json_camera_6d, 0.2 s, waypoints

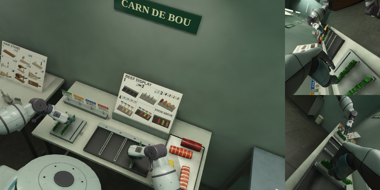R -55 394 1537, -11 47 88, -92 -38 9, 4, tips 21 43 153, 30 67 155, 6 67 155. L -511 170 1629, 9 24 97, -92 -34 17, 23, tips 21 -36 153, 30 -79 155, 5 -79 154. Base. Camera 1492, 11 -66 -75
{"right": {"position": [-0.055, 0.394, 1.537], "rotation": [-0.376, 0.797, -0.473, -0.920, -0.383, 0.086], "gripper": 0.004, "thumb": [0.021, 0.043, 0.153], "index": [0.030, 0.067, 0.155], "middle": [0.006, 0.067, 0.155]}, "left": {"position": [-0.511, 0.170, 1.629], "rotation": [-0.372, 0.910, -0.186, -0.923, -0.342, 0.174], "gripper": 0.023, "thumb": [0.021, -0.036, 0.153], "index": [0.030, -0.079, 0.155], "middle": [0.005, -0.079, 0.154]}, "base": [0.000, 0.000, 0.000]}

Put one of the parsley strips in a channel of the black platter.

{"right": {"position": [-0.056, 0.401, 1.544], "rotation": [-0.382, 0.797, -0.468, -0.917, -0.388, 0.088], "gripper": 0.000, "thumb": [0.022, 0.053, 0.150], "index": [0.030, 0.060, 0.151], "middle": [0.006, 0.064, 0.153]}, "left": {"position": [-0.511, 0.170, 1.629], "rotation": [-0.369, 0.909, -0.192, -0.925, -0.340, 0.169], "gripper": 0.024, "thumb": [0.021, -0.035, 0.153], "index": [0.030, -0.079, 0.155], "middle": [0.005, -0.079, 0.154]}, "base": [0.000, 0.000, 0.000]}
